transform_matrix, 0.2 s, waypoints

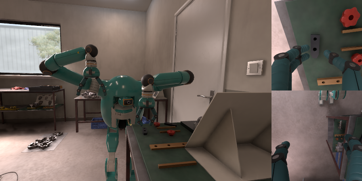R 369 -199 1084, 0 0 -100, 0 100 0, 126, tips 0 -75 146, 12 74 147, -12 74 147. L 455 103 926, -1 -1 -100, 18 98 -1, 33, tips 0 26 145, 12 -25 147, -12 -25 146. Base. Camera 1124 -63 1178, -98 15 -10, 15 99 2
right matrix: -1.000 0.000 0.000 0.369 0.000 1.000 0.000 -0.199 0.000 0.000 -1.000 1.084; gripper: 0.126; thumb: 0.000 -0.075 0.146; index: 0.012 0.074 0.147; middle: -0.012 0.074 0.147
left matrix: -0.984 0.179 -0.014 0.455 0.179 0.984 -0.011 0.103 0.012 -0.014 -1.000 0.926; gripper: 0.033; thumb: 0.000 0.026 0.145; index: 0.012 -0.025 0.147; middle: -0.012 -0.025 0.146
base: 0.000 0.000 0.000

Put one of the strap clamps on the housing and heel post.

right matrix: -1.000 0.000 -0.001 0.369 0.000 1.000 0.000 -0.199 0.001 0.000 -1.000 1.083
left matrix: -0.987 0.160 -0.016 0.454 0.160 0.987 -0.019 0.099 0.013 -0.021 -1.000 0.923; thumb: 0.000 0.025 0.145
